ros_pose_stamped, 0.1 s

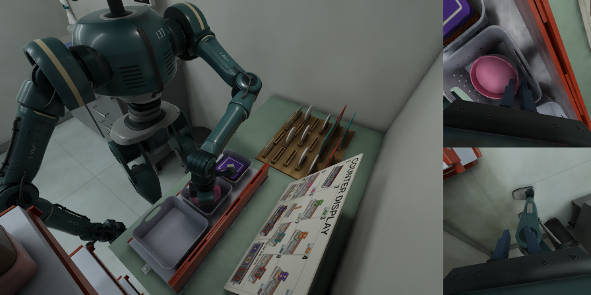R 114 -315 565, -7 41 -91, -100 2 8, 30. L 419 -85 877, -1 1 -100, 78 -63 -1, 12. Base. Camera 715 -307 1509, -50 50 -71, 73 68 -3
right_pose: {position: {x: 0.1138, y: -0.3149, z: 0.5653}, orientation: {x: -0.678, y: 0.705, z: 0.173, w: 0.119}}
right_gripper: {position: 0.0296}
left_pose: {position: {x: 0.4194, y: -0.0855, z: 0.8765}, orientation: {x: -0.902, y: -0.431, z: 0.002, w: 0.004}}
left_gripper: {position: 0.0123}
base: {forward: 0.0000, left: 0.0000, turn_left: 0.000}

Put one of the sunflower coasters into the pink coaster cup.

left_pose: {position: {x: 0.4194, y: -0.0854, z: 0.8931}, orientation: {x: -0.902, y: -0.431, z: 0.004, w: 0.004}}
left_gripper: {position: 0.0118}
